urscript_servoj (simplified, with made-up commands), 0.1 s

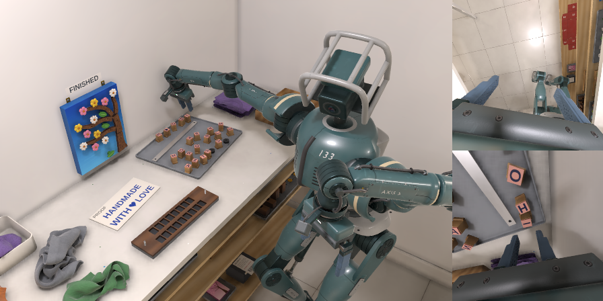R joints 95 85 -108 29 -98 87 -79, 177 -826 882, -31 -14 -94, 41 -91 0, 34. L joints -9 129 32 98 132 -100 26, 369 348 1165, 0 0 -100, 0 -100 0, 110. Torso joints 332. Base. Camera 866 832 1927, -38 -71 -59, -88 48 -1
right: servoj([1.6629, 1.4897, -1.8900, 0.5119, -1.7123, 1.5250, -1.3814])
right: rq_move(177)
left: servoj([-0.1612, 2.2523, 0.5533, 1.7042, 2.2959, -1.7515, 0.4549])
left: rq_move(0)
set_torso([0.332])
set_base([0.000, 0.000, 0.0000])

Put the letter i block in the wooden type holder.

right: servoj([1.6561, 1.4842, -1.8919, 0.5037, -1.7042, 1.5194, -1.3856])
